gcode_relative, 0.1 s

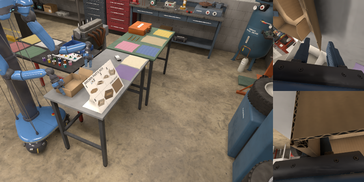R 520 17 26, 53 0 -85, -3 100 -1, 13. L 505 401 105, 36 -60 -72, 34 80 -49, 43. Base. Camera 1580 -881 1093, -29 72 -62, 91 42 6

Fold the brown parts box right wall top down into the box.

T1 G91 G1 X0.0 Y0.0 Z0.0 A0.0 B0.0 C0.0 S8.9
T2 G91 G1 X0.3 Y1.1 Z-4.6 A-2.0 B0.6 C2.6 S43.2
